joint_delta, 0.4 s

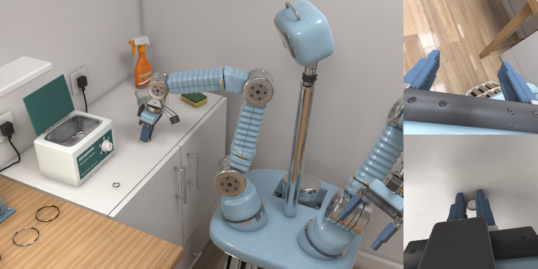R joints 71 -37 0 117 -10 64 12, 113 -514 16, 4 -29 -96, -99 -15 0, 19. L joints 5 -33 0 116 15 60 138, 351 254 115, 61 -42 -68, -48 -87 11, 94. Torso joints 252. Camera 1245 274 921, -75 -37 -55, -45 89 0

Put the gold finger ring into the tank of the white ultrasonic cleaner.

R493531536331506635509492
